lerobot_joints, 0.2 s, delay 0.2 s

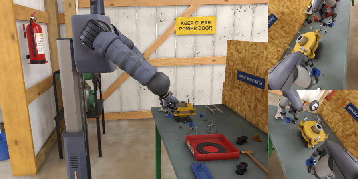R joints 53 15 -99 98 18 -60 67, 422 84 82, -1 0 -100, 82 57 0, 10, tips 15 28 125, 16 62 126, 7 44 64, -10 41 57, -21 41 52. L joints 50 70 -98 102 50 -13 14, 420 301 57, 1 0 -100, -76 65 -1, 9, tips 15 -29 124, 16 -64 126, 7 -44 64, -10 -41 57, -21 -41 52. Torso joints 924. Base. Camera 254 -1214 553, -3 97 -24, 100 2 -3
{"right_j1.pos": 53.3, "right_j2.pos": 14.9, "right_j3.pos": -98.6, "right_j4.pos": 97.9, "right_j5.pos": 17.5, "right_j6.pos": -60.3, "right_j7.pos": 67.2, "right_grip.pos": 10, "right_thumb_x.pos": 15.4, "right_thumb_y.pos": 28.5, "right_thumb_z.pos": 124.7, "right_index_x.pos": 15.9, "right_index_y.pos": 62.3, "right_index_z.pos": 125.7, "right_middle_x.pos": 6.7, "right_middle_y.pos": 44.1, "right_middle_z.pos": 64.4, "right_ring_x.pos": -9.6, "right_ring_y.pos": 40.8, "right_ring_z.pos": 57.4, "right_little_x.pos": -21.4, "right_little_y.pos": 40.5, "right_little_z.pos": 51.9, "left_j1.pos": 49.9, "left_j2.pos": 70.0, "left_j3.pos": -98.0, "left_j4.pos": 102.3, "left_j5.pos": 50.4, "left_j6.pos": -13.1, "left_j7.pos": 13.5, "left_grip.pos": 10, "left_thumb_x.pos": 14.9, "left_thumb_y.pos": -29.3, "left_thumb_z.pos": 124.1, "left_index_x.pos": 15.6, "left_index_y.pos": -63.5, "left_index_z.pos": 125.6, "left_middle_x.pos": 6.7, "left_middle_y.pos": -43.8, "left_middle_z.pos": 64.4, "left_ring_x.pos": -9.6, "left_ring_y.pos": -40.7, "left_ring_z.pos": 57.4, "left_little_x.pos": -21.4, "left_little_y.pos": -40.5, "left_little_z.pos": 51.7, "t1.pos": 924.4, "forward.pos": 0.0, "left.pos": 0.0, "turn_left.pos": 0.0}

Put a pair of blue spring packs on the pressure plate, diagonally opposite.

{"right_j1.pos": 60.6, "right_j2.pos": 14.9, "right_j3.pos": -94.7, "right_j4.pos": 103.6, "right_j5.pos": 26.7, "right_j6.pos": -66.5, "right_j7.pos": 64.7, "right_grip.pos": 0, "right_thumb_x.pos": 16.2, "right_thumb_y.pos": 38.5, "right_thumb_z.pos": 121.6, "right_index_x.pos": 17.1, "right_index_y.pos": 53.3, "right_index_z.pos": 123.0, "right_middle_x.pos": 6.7, "right_middle_y.pos": 45.1, "right_middle_z.pos": 62.7, "right_ring_x.pos": -10.6, "right_ring_y.pos": 42.4, "right_ring_z.pos": 55.8, "right_little_x.pos": -21.1, "right_little_y.pos": 40.5, "right_little_z.pos": 51.8, "left_j1.pos": 60.9, "left_j2.pos": 75.7, "left_j3.pos": -102.7, "left_j4.pos": 110.8, "left_j5.pos": 58.0, "left_j6.pos": -18.5, "left_j7.pos": 9.6, "left_grip.pos": 0, "left_thumb_x.pos": 15.9, "left_thumb_y.pos": -37.3, "left_thumb_z.pos": 122.3, "left_index_x.pos": 16.5, "left_index_y.pos": -56.4, "left_index_z.pos": 123.9, "left_middle_x.pos": 6.7, "left_middle_y.pos": -44.8, "left_middle_z.pos": 62.7, "left_ring_x.pos": -10.2, "left_ring_y.pos": -43.3, "left_ring_z.pos": 55.8, "left_little_x.pos": -21.4, "left_little_y.pos": -41.5, "left_little_z.pos": 50.8, "t1.pos": 923.6, "forward.pos": -0.1, "left.pos": 0.0, "turn_left.pos": 0.0}
